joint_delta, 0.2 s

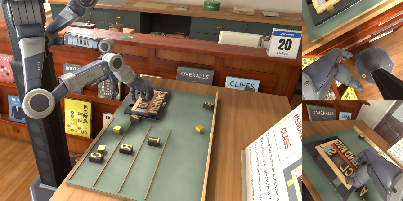R joints 50 34 -97 107 22 -62 37, 420 -11 70, -5 18 -98, 91 41 3, 32, tips 15 14 124, 15 80 125, 7 43 73, -10 41 62, -21 39 56. L joints 20 -42 -15 125 0 -80 0, 164 127 -10, -52 -22 -82, -84 -3 54, 96, tips 15 12 123, 21 -106 124, 4 -106 125, -13 -107 122, -28 -104 102. Torso joints 672. Base. Camera 707 -953 645, -22 83 -51, 96 27 3

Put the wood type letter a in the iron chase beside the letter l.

R503625492458763589257501t500500500i500500500m500501501r500500502l500500502 B500500500
